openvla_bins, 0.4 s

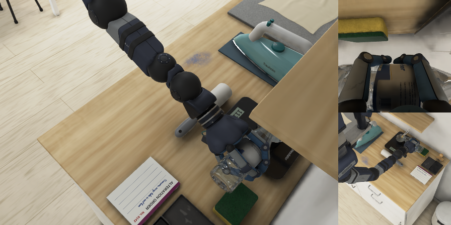R 200 134 620, 65 76 -1, 70 -61 -38, 15, tips 0 -20 142, 11 -3 137, -2 11 138, -9 1 138. Base. Camera 1597, 5 -55 -83

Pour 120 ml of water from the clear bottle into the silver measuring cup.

128 128 127 127 127 129 0 128 128 128 128 128 128 128 128 128 128 128 128 128 128 128
